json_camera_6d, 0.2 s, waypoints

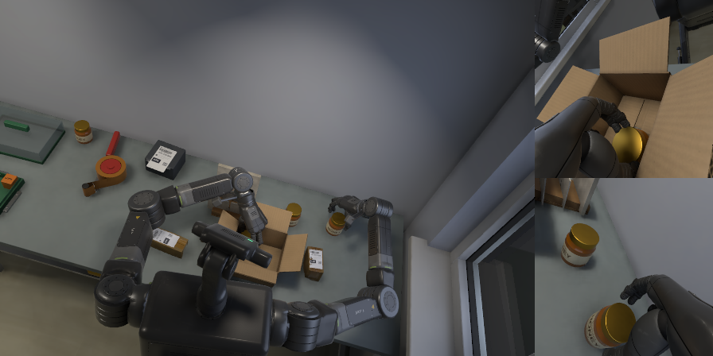R 267 150 1625, -16 61 77, -51 -72 47, 74, tips 15 2 125, 24 91 126, 7 91 125, -10 40 66, -21 39 60. L -68 202 1502, -16 61 77, -59 -69 42, 47, tips 14 -15 124, 23 -76 125, 6 -77 125, -10 -43 56, -22 -42 51. Base. Camera 1387, 16 -61 -77
{"right": {"position": [0.267, 0.150, 1.625], "rotation": [-0.844, 0.320, -0.429, -0.511, -0.721, 0.468], "gripper": 0.074, "thumb": [0.015, 0.002, 0.125], "index": [0.024, 0.091, 0.126], "middle": [0.007, 0.091, 0.125], "ring": [-0.010, 0.040, 0.066], "little": [-0.021, 0.039, 0.060]}, "left": {"position": [-0.068, 0.202, 1.502], "rotation": [-0.788, 0.393, -0.474, -0.594, -0.686, 0.420], "gripper": 0.047, "thumb": [0.014, -0.015, 0.124], "index": [0.023, -0.076, 0.125], "middle": [0.006, -0.077, 0.125], "ring": [-0.010, -0.043, 0.056], "little": [-0.022, -0.042, 0.051]}, "base": [0.000, 0.000, 0.000]}

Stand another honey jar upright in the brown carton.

{"right": {"position": [0.267, 0.150, 1.625], "rotation": [-0.844, 0.321, -0.429, -0.512, -0.720, 0.468], "gripper": 0.059, "thumb": [0.015, 0.011, 0.125], "index": [0.024, 0.081, 0.126], "middle": [0.007, 0.080, 0.125], "ring": [-0.010, 0.040, 0.067], "little": [-0.021, 0.039, 0.060]}, "left": {"position": [-0.068, 0.203, 1.504], "rotation": [-0.788, 0.392, -0.475, -0.594, -0.685, 0.421], "gripper": 0.033, "thumb": [0.014, -0.016, 0.124], "index": [0.023, -0.076, 0.126], "middle": [0.006, -0.076, 0.125], "ring": [-0.010, -0.043, 0.056], "little": [-0.021, -0.042, 0.051]}, "base": [0.000, 0.000, 0.000]}
